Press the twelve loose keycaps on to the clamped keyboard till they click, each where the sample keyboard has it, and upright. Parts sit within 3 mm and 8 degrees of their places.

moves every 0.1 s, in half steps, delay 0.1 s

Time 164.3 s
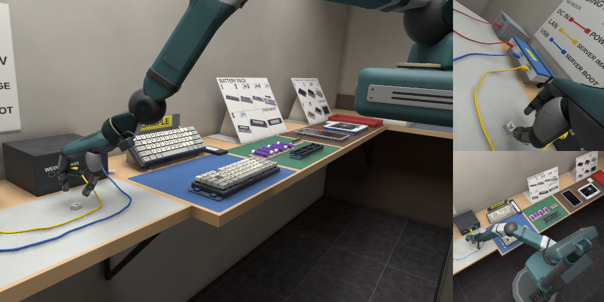C515 R426569414484599498401484505016t515525624i515568625m506544574e518453416

R507500515461544485500
R505500514470536490500
R504500509479526496500
hold
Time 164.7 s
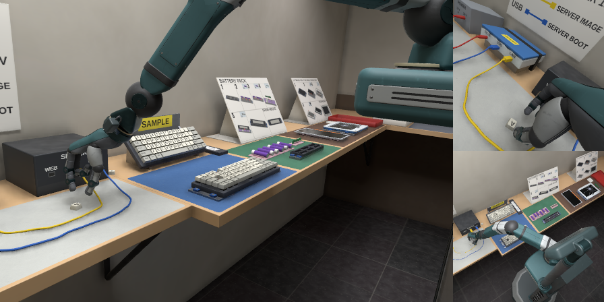C515 R427569416490597477406498535016t515525624i515568625m506544574e518452418

R502500503497504500500
hold
hold
R493512488500498500500
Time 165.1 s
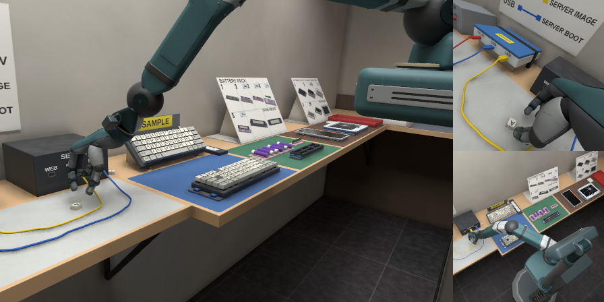C515 R428569416489596474408500539016t515525624i515568625m506544574e518452419

R489528476500496500500
R491536482502496499500
R496534491
R500520497
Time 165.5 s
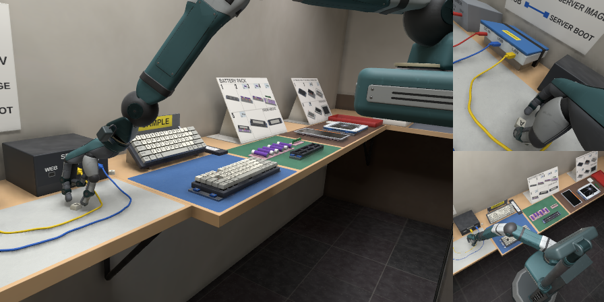C515 R426574413490596474407500537016t515525624i515568625m506544574e517457417

hold
hold
Rt500505500i500495500
hold
Ri500495500
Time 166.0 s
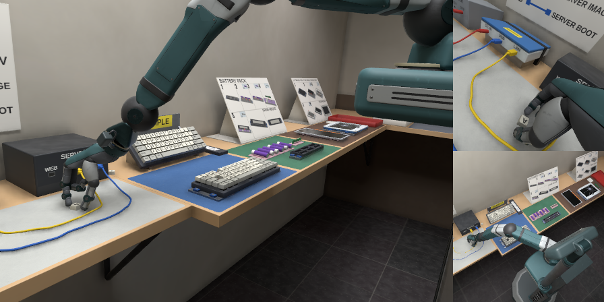C515 R426576412490596474407500537015t515526624i515567625m506544574e516460417

R500500500t500504500i501495500
Ri501495500
R501500502498502501500t500503500i501495500
R501502502491510504500t500503500i500495500
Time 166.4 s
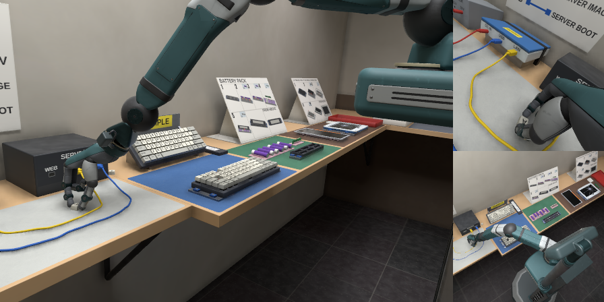C515 R426576412490596474407500537006t515531624i516561626m506544574e516460417

R502502503482522509500t500501499i500498499m500500499
R505504504472534516500t500501500i500499499m500500498
R508506504463540524500
R508506504459540529500t500501500
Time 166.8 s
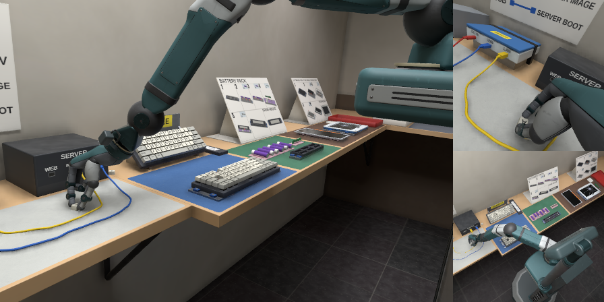C515 R426576412479591465414500550005t515531624i516559625m506544574e517460417

R508508504462534532500m500500499
R507508502469524529500
R505506504479516521500
R501504502489508511500
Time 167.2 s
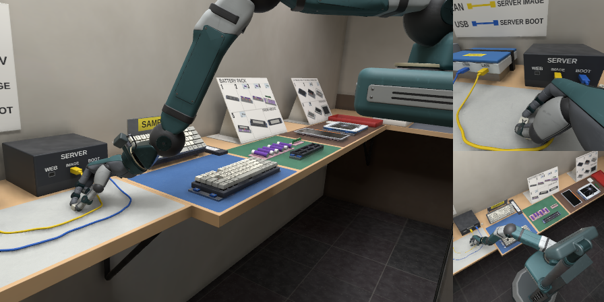C515 R427577412451572451429500570005t516532624i516560625m506544572e516464418

hold
R500500500
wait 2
Ri500499500
R500498500t500499500i500501500
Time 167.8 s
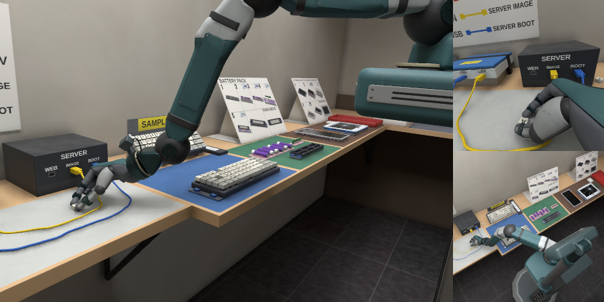C515 R427577413446567449431500573005t516531624i516559625m506544572e516465418

R497496500508494491500t500496500i500503500
R496494498520484480500t500494500i500506500
R492492496535472470500i499508500m500500501
R492490496544460466500m500500502
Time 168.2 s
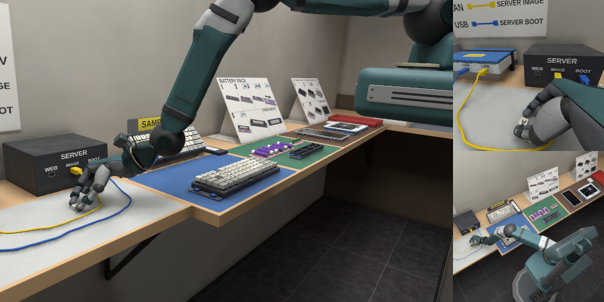C515 R427577412457577453426499567012t516527624i516563625m506544572e516463418

R491490494552448465500t499499500
R491492492557438469500
R493494490556430477500
R497498490556428485500
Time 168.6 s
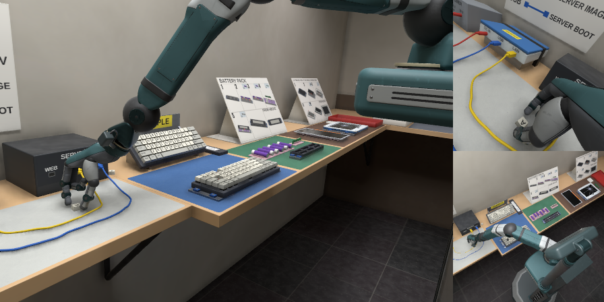C515 R426576412492597478405499531016t515525624i515568625m506544574e517459417

R500500490556426495500
R501500489555424503500
R504502489554426511500
R507504490555430519500
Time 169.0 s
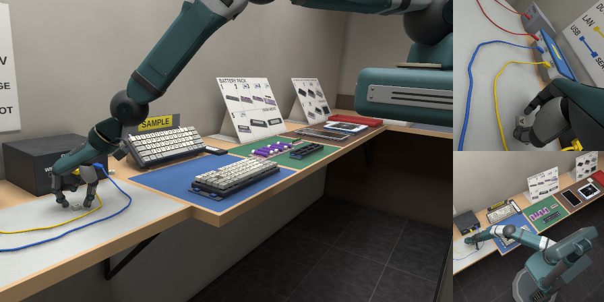C515 R426576411497599513402499483016t515525624i515568625m506544574e516460414

R508506491551440524500
R508506494544452524500
R508506497533466520500
R504506499522478516500
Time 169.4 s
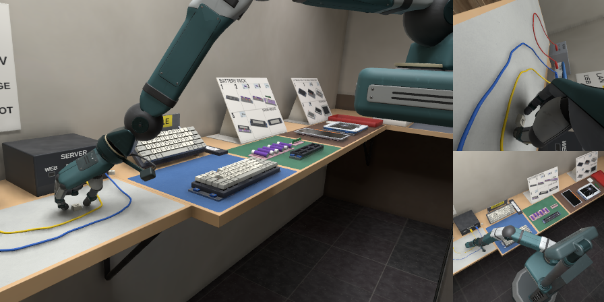C515 R427576411467584542421500438016t515525624i515568625m506544574e517459411

R503504500510490510500
hold
hold
R503498498500500500500t500505500i500495500
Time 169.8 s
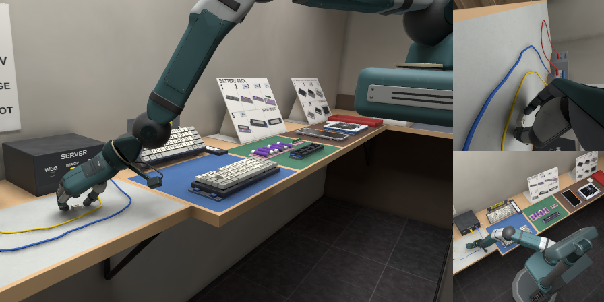C515 R427577411459579546426500433016t515525624i515568625m506544574e517460411

R505498496
Rt500505500i500495500
Rt500504500i500495500
Rt500504500i500495500
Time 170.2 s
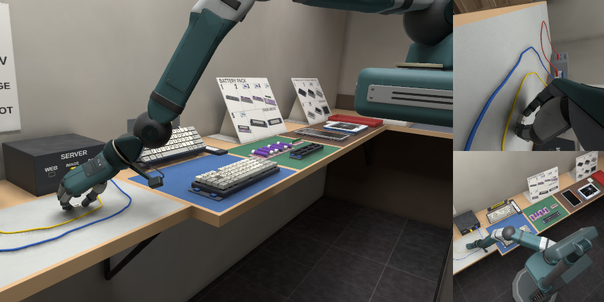C515 R427577410459579546426500433008t515530624i515563625m506544574e517459411

R500500500499500498500t500504500i500495500
R498500501491508492500t500502500
R497500502481518485500m500500499
R495498504471530479500t501501499
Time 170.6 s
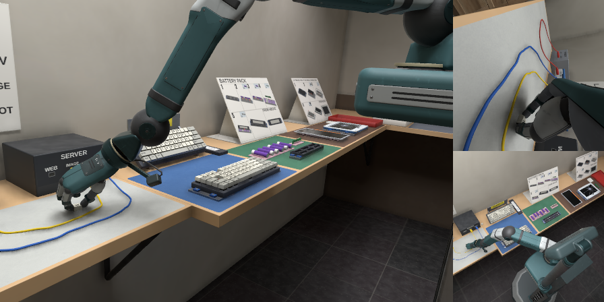C515 R427577410464582544423500436005t515532625i515560626m506544574e517459411

R494498505465538477500i500498499m500500498
R494498505461546479500
R495500506459550483500
R496500508460550488500
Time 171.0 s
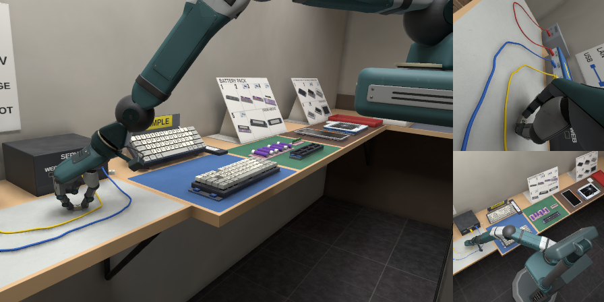C515 R427576410489596526407499462005t515532624i516560626m506544572e517459412

R496500508463552491500
R499500508461552495500
R499502508462552499500
R500502510462552504500
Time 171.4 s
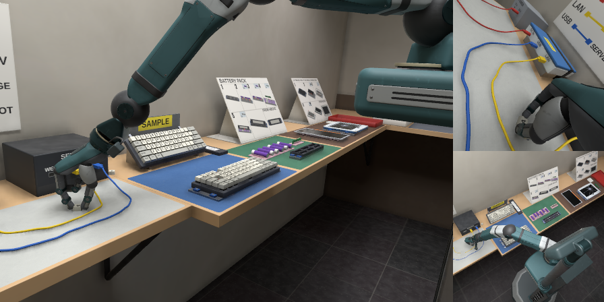C515 R427576411500600500400500500005t515532624i516559625m506544572e516460414

R502502509462552506500
R503502508461550512500
R505502506459550516500
R508504507460548520500
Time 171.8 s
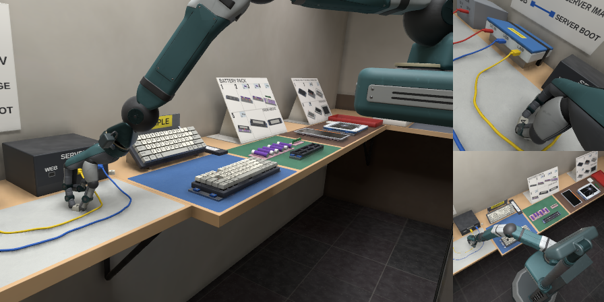C515 R427576411489596473408500538005t515532624i516559626m506544572e517459416

R508506507459544526500
R509506506460540530500
R508508504462534532500
R507506502471524527500
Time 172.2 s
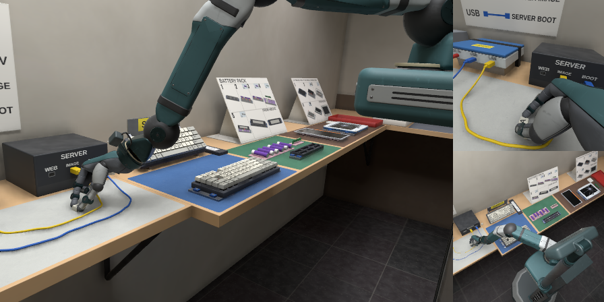C515 R427577412460579454424500565005t516532624i516559626m506544572e516460418

R504504502480516520500
R501502502489508511500
hold
hold
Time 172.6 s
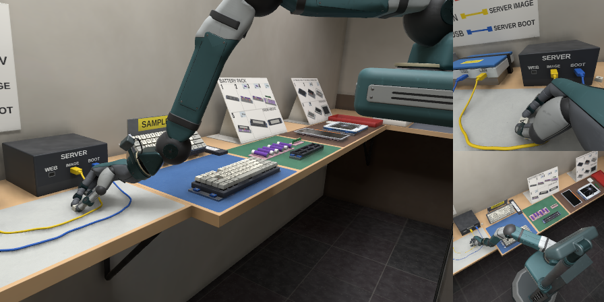C515 R428577412446567449431500573005t516532624i516559626m506544572e516465418

Rt499501500i500499500
R500498500503498500500t500501500
R499496498511492491500t500499500i500501500
R496494498520484480500t500497500i499503500
R492492496534472469500t500495500i500505500
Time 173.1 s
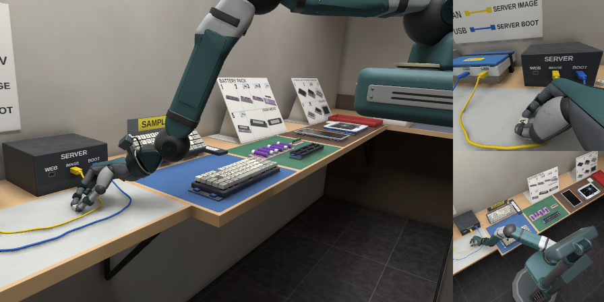C515 R428577412451572451429499570006t516531624i516560626m506544572e516464418

R491490494546458465500t500494500i500508500m500500501
R492492493554446466500t500496500m500500502
R492492493557436472500
R494494489557430479500
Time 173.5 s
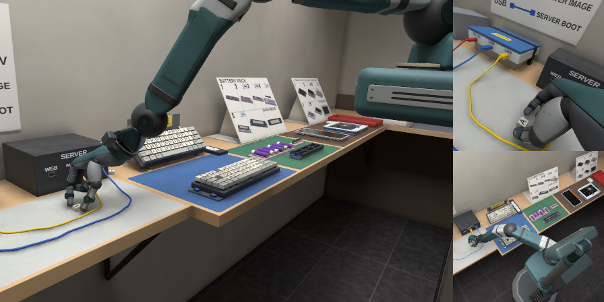C515 R427576411480592466412498547015t516526624i516567626m506544573e517459417

R496496488557426486500
R499498488556424495500
R503502490555424503500
R507504490555426513500
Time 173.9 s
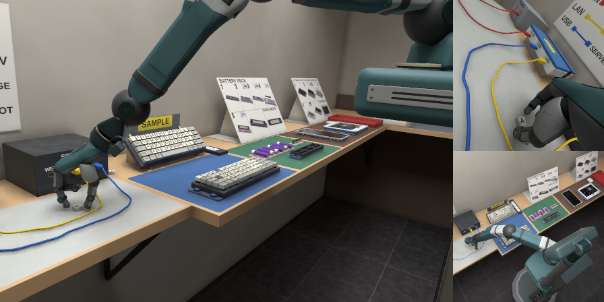C515 R427576410498600509401499487016t516525624i516568626m506544574e517459414

R509504488556430520500
R508506491552440525500
R509506496546452528500
R508506497534466524500
